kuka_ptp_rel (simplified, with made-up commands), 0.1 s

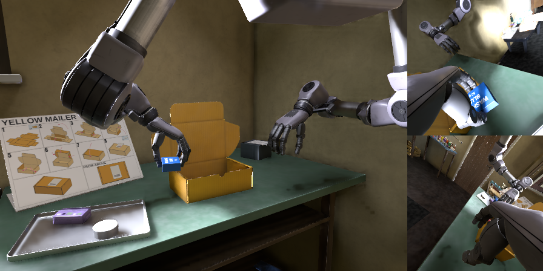R joints -11 13 104 -123 101 83, 261 -122 907, -4 13 -99, -26 96 14, 62, tips 15 8 124, 24 85 125, 5 85 125, -14 85 121, -36 86 110. L joints -12 34 98 -110 88 85, 290 259 898, 0 0 -100, 12 99 0, 48, tips 16 -14 124, 23 -77 125, 5 -77 125, -13 -77 121, -33 -72 109. Torso joints 571. Base. Camera -480 366 1109, 95 -26 -17, -27 -96 -3

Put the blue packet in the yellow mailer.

R: GRIP(62.3)
L: PTP_REL {A1 1.22, A2 -4.19, A3 0.88, A4 -4.29, A5 0.57, A6 3.54}
L: GRIP(33.6)
